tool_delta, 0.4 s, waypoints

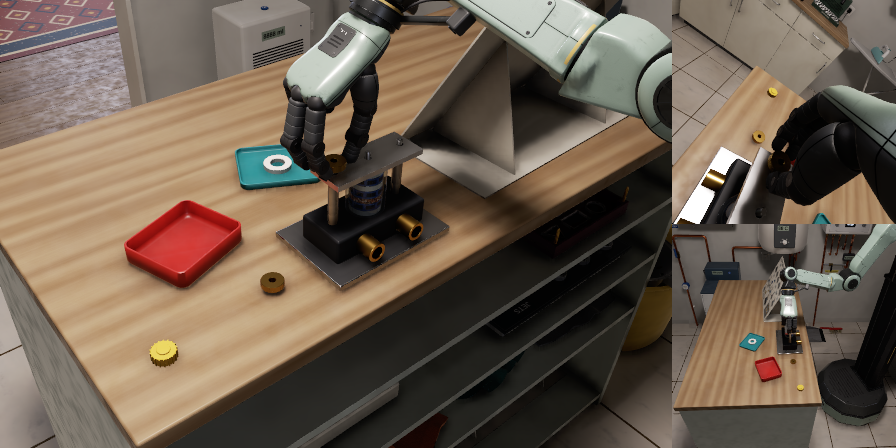R 9 477 737, 1 100 0, -81 1 -58, 26, tips 19 33 149, 32 79 150, 8 78 150, -14 51 67. Camera 628, 1 62 79, 100 -2 0

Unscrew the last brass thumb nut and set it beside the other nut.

R501500500499500573506t501497500i499502500m500504499r500497507
